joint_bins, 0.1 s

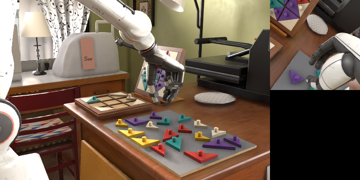R joints -18 6 112 -18 28 9, 627 187 89, 2 1 -100, 98 17 2, 29, tips 21 41 176, 34 91 178, 9 92 178, -14 57 94, -30 55 84. Torso joints 370. Camera 89 -664 371, 44 87 -24, 89 -45 0

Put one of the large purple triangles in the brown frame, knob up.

139 126 131 146 127 104 55 128 128 128 128 128 128 128 128 128 128 128 128 128 128 128 128
